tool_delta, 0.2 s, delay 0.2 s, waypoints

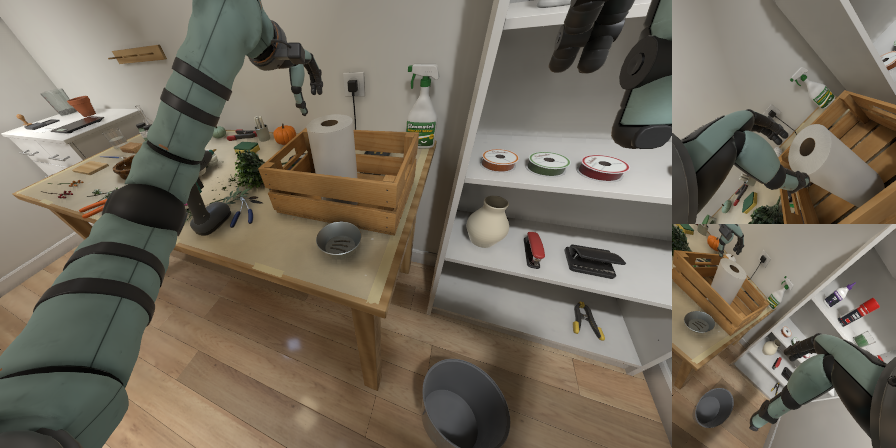R 114 41 127, 0 100 0, 40 0 92, 81, tips 13 -10 103, 18 89 104, 3 90 105. L -69 142 533, 9 97 24, -38 26 -89, 54, tips 13 -6 104, 18 -72 105, 4 -72 105. Camera 459, -9 67 74, 99 13 0

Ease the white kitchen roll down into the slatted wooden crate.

R500500500500500500500 L499537466500500500501t500500500i500500500m500499500
